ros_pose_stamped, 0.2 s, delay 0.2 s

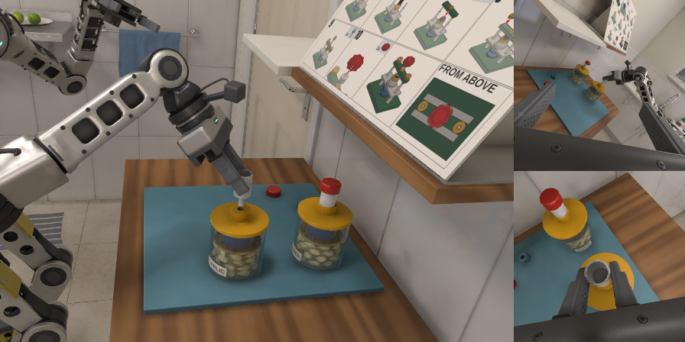R 521 -437 189, 58 -26 -78, -41 -91 0, 27. L 398 124 351, 44 -89 -11, -79 -44 43, 110. Base. Camera 327 -1006 516, 32 83 -45, 95 -31 10
right_pose: {position: {x: 0.5214, y: -0.4372, z: 0.1890}, orientation: {x: 0.921, y: -0.199, z: 0.328, w: 0.071}}
right_gripper: {position: 0.0272}
left_pose: {position: {x: 0.3979, y: 0.1243, z: 0.3512}, orientation: {x: 0.702, y: -0.246, z: 0.476, w: 0.469}}
left_gripper: {position: 0.1100}
base: {forward: 0.0000, left: 0.0000, turn_left: 0.000}

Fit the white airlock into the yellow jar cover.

right_pose: {position: {x: 0.5212, y: -0.4373, z: 0.1862}, orientation: {x: 0.921, y: -0.199, z: 0.327, w: 0.070}}
right_gripper: {position: 0.0194}
left_pose: {position: {x: 0.3978, y: 0.1245, z: 0.3513}, orientation: {x: 0.702, y: -0.246, z: 0.476, w: 0.469}}
base: {forward: -0.0001, left: 0.0000, turn_left: 0.000}
